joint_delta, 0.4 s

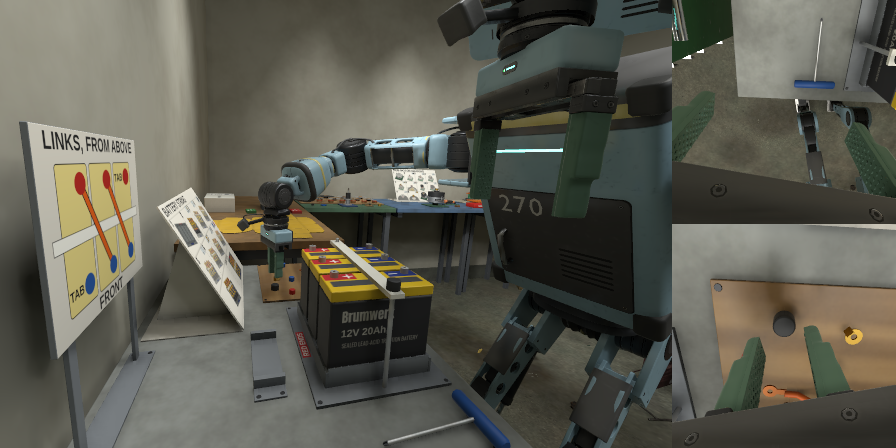R joints 114 61 -110 84 91 -68 17, 524 -444 55, -1 0 -100, 11 -99 0, 34. L joints 139 40 -93 105 109 -96 46, 471 176 334, -1 0 -100, -34 -94 0, 110. Torso joints 396. Base. Camera 751 364 352, -44 -88 -19, -90 44 5

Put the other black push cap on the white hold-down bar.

R464484501473495531493500 B500500500
